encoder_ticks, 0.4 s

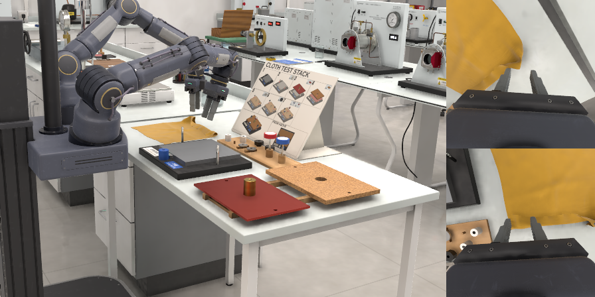R joints -14 81 32 36 -39 96 -138, 553 50 74, -34 0 -94, 7 100 -3, 40. L joints 5 52 5 70 -28 60 145, 594 233 65, 0 0 -100, 74 67 0, 40. Torso joints 526. Base. Camera -484 -1865 593, 48 83 -28, 87 -49 2
1885,2968,2417,2455,1600,3144,480,40,2101,2643,2107,2845,1728,2735,3699,40,526,0,0,2048

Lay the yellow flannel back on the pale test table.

1896,2864,2411,2602,1572,3039,532,40,2106,2609,2109,2822,1741,2784,3669,40,526,0,0,2048
